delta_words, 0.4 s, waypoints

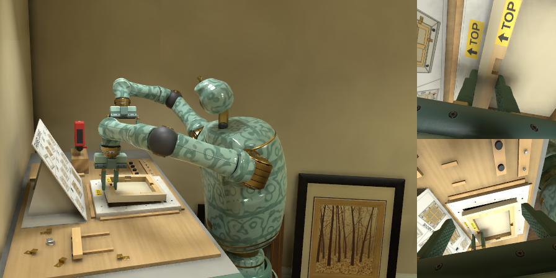R -345 368 1630, 13 92 -37, 94 0 34, 110. L -334 498 1333, -3 100 -4, 94 4 34, 29. Base. Camera 1450, 1 22 98, 100 -5 0

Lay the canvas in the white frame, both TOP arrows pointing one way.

R up 1 L right 2 down 4 away 4 tipaway 0 close 29 B500500500
